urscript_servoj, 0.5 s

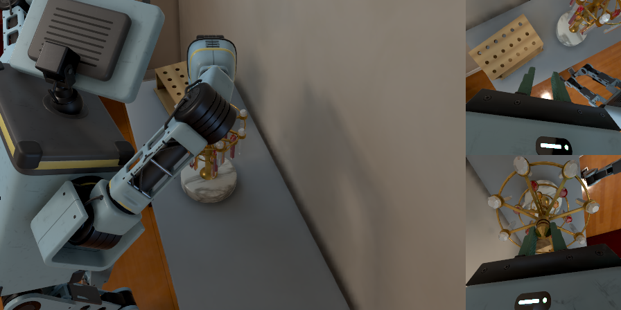R joints 158 6 -119 85 134 -75 172, 483 -3 317, 0 0 -100, -94 34 0, 28. L joints -19 102 71 122 113 -80 -6, 423 309 344, 28 -34 -90, -79 -62 0, 33. Torso joints 405. Base. Camera -10 -860 1220, 38 56 -74, 85 -52 5
servoj([2.7501, 0.1064, -2.0773, 1.4917, 2.3414, -1.3176, 3.0053]) # right
rq_move(191) # right
servoj([-0.3391, 1.7854, 1.2454, 2.1312, 1.9777, -1.3882, -0.1043]) # left
rq_move(178) # left
set_torso([0.405])
set_base([0.000, 0.000, 0.0000])

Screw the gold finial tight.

servoj([2.7474, 0.1072, -2.0770, 1.4909, 2.3384, -1.3174, 3.0000]) # right
rq_move(158) # right
set_base([0.000, 0.000, -0.0002])
